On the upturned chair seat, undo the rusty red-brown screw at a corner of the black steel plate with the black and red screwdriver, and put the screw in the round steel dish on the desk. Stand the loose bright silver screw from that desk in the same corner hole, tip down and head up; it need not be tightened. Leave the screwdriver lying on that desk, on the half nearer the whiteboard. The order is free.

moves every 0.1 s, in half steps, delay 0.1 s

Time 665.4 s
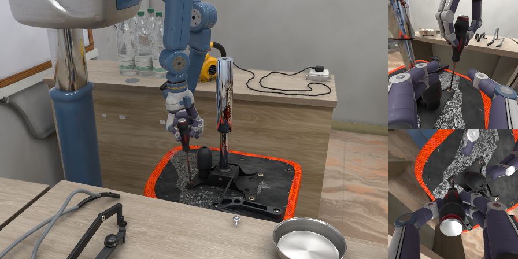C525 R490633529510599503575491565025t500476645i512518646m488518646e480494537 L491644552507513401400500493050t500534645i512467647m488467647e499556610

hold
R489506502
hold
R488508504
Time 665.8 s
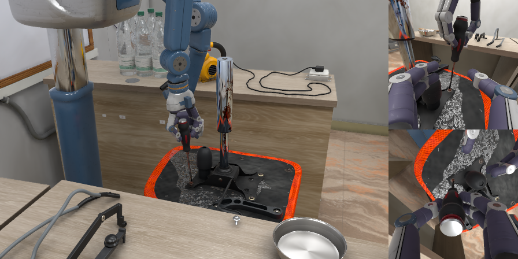C525 R491634528510599503575491565025t500476645i512518646m488518646e480494536 L491644552507513401400500493050t500534645i512467647m488467647e499556610

R487508501
R487508501
R489506502
R489502502 L499496502
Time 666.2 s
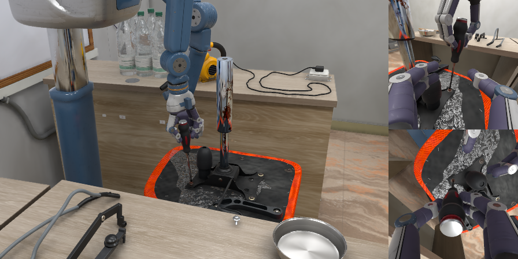C525 R491635528510599503575491565025t500476645i512518646m488518646e481495535 L491643552507513401400500493050t500534645i512467647m488467647e499556610

hold
hold
R486504503
hold
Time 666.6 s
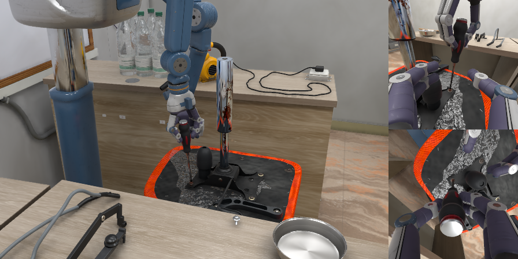C525 R491634528510599503575491565025t500476645i512518646m488518646e480495535 L492643552507513401400500493050t500534645i512467647m488467647e500556610

hold
hold
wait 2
R488504504498486499500
R488506504497464498500
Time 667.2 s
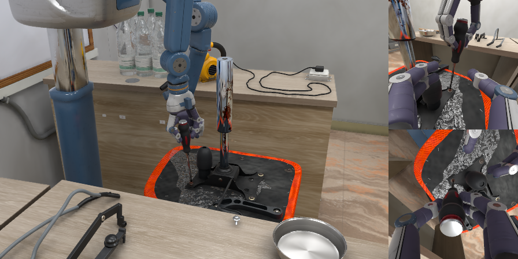C525 R491634528510599503575491565025t500476645i512518646m488518646e480495535 L492643552507513401400500493050t500534645i512467647m488467647e500556610

R489506505494436498500
R489504505492410497500
R489504505491396496500
R489506505491394496500
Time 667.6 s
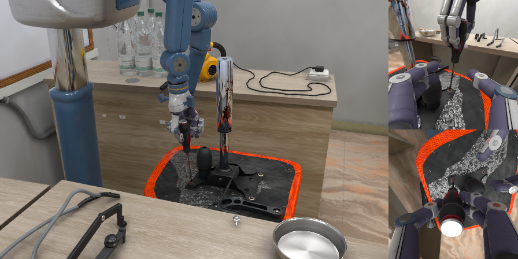C525 R491634529510599503534494594025t500476645i512518646m488518646e481495536 L492643552507513401400500493050t500534645i512467647m488467647e500556610

R489506505490392498500
R489506505490392498500
R488504504491392496500
R488506504491394496500
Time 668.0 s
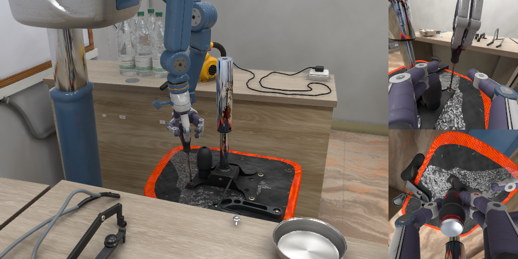C525 R491634529510599503459502591025t500476645i512518646m488518646e481495537 L492643552507513401400500493050t500534645i512467647m488467647e500556610

R488506504491394496500
R487506505490392498500
R488506504490394498500
R486504503491392496500
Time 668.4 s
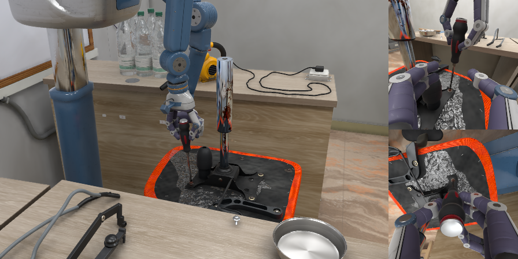C525 R490634530510600502408508538025t500476645i512518646m488518646e481495538 L492643552507513401400500493050t500534645i512467647m488467647e500556610

R487504501491392496500
R487506501491392496500
R487506501491392496500 L496498499
R487506501491394496500
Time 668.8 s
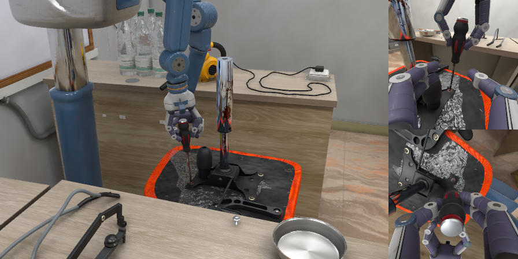C525 R490634529510599503408510463025t500476645i512518646m488518646e481495537 L492643552507513401400500493050t500534645i512467647m488467647e500556610

R487504501490392498500
R490504500490392498500
R490506500491390496500
R488506499491394496500
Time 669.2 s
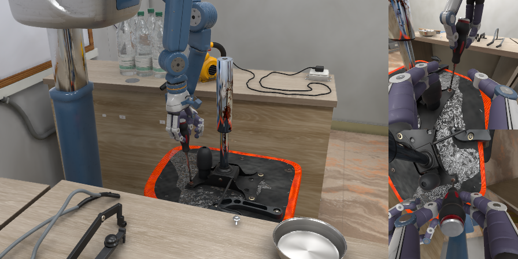C525 R490634529510600502459506409025t500476645i512518646m488518646e481495536 L491643552507513401400500493050t500534645i512467647m488467647e500556610

R488504499491392496500
R490504500491394496500
R493504500491392496500
R490506500490392498500
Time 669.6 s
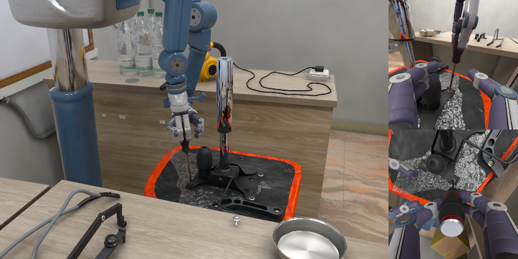C525 R490634529510599503534499406025t500476645i512518646m488518646e480495536 L491643552507513401400500493050t500534645i512467647m488467647e500556610

R493504500490394498500i500481493
R492504502491394496500
R492506502491394496500
R489506502491392496500
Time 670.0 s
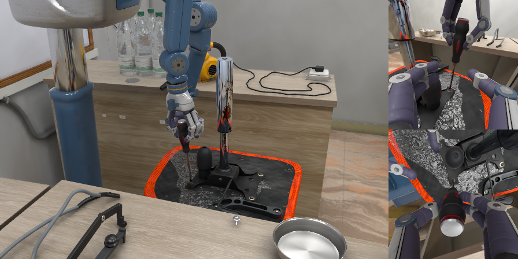C525 R490634528510599503585493447025t500476645i512518646m488518646e480495535 L491643552507513401400500493050t500534645i512467647m488467647e500556610

R492504502492406497500
R491504503494428498500
R491506503496458499500
hold
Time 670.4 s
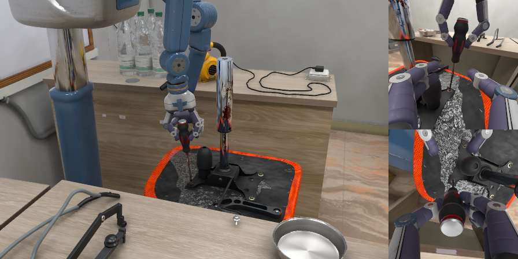C525 R491634528510599503599490510025t500476645i512518646m488518646e480495535 L491643552507513401400500493050t500534645i512467647m488467647e500556610

hold
R489502502
R487500501503506499500
R486498500503514499500
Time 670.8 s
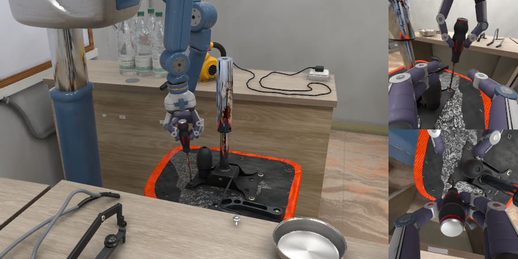C525 R491634528510599502598490517025t500476645i512518646m488518646e480495536 L491643552507513401400500493050t500534645i512467647m488467647e500556610

R484496501503526499500
R486496503504538501500
R486500503508566503500
R486502503510590502500
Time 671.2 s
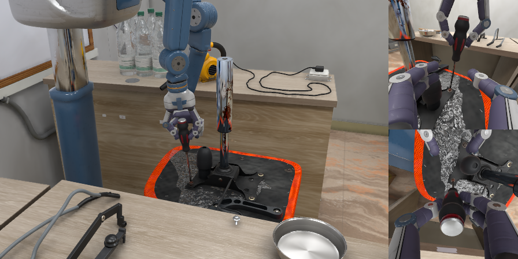C525 R490633528510599503599490495025t500476645i512518646m488518646e480494536 L491643552507513401400500493050t500534645i512467647m488467647e500556609

R486504503510604502500
R485504504510606502500
R485502504510608502500
R487502505513608502500
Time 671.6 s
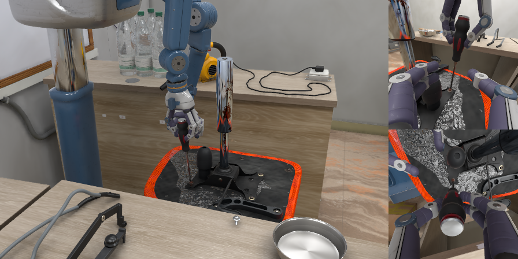C525 R490633528510600502577494437025t500476645i512518646m488518646e480494536 L492643552507513401400500493050t500534645i512467647m488467647e500556609

R488502504513604502500
R488502504510604502500
R488502504510608502500
R488502506512606504500
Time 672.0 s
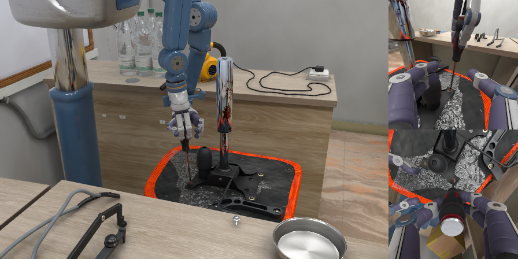C525 R490633529510599502503502400025t500476645i512518646m488518646e480494537 L491643552507513401400500493050t500534645i512467647m488467647e500556609

R488502506512608504500
R489502505510606502500
R491502503510608502500
R491502503512608504500
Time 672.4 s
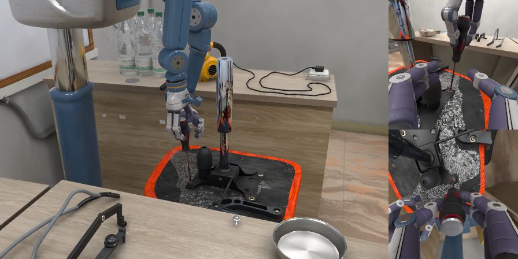C525 R490633529510599502433508426025t500476645i512518646m488518646e480494538 L491643552507513401400500493050t500534645i512467647m488467647e500556610

R492502504512606504500
R491502503512608501500
R491502503512608501500
R491502503512608504500
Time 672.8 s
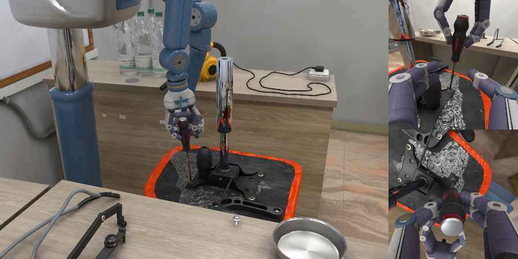C525 R490633529510599502402510483025t500476645i512518646m488518646e480494538 L492643552507513401400500493050t500534645i512467647m488467647e500556610

R492502502512608504500
R492502502510608502500
R489504502510606502500
R489504502512606504500
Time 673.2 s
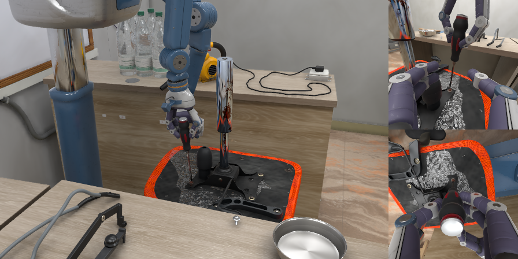C525 R491633529510599502424506565025t500476645i512518646m488518646e480494538 L492643552507513401400500493050t500534645i512467647m488467647e500556610

R488502499513606502500
R488502499512608504500
R488502499510604502500
R488502499510606502500
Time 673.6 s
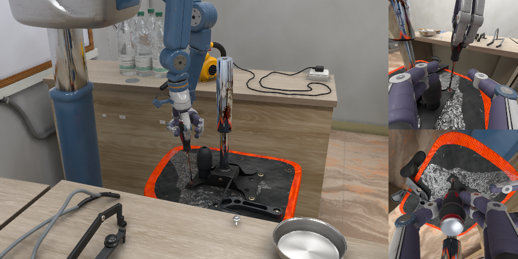C525 R491633529509600503490498599025t500476645i512518646m488518646e480493537 L491643552507513401400500493050t500534645i512467647m488467647e500556610

R486504500510606502500
R486504500512602504500
R486504500510582502500
R487504501507556500500
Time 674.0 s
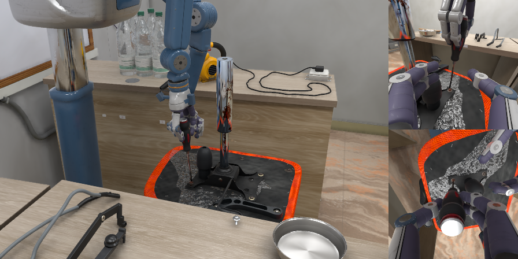C525 R491633529509600503552493585025t500476645i512518646m488518646e480494537 L492643552507513401400500493050t500534645i512467647m488467647e500556610

R486506503503534499500
R485504504503520499500
hold
hold
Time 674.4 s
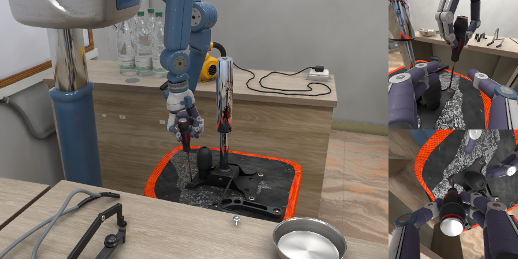C525 R491633528510599503575491566025t500476645i512518646m488518646e480494536 L492643552507513401400500493050t500534645i512467647m488467647e500556610

R487504501500500500500
hold
hold
R488502504
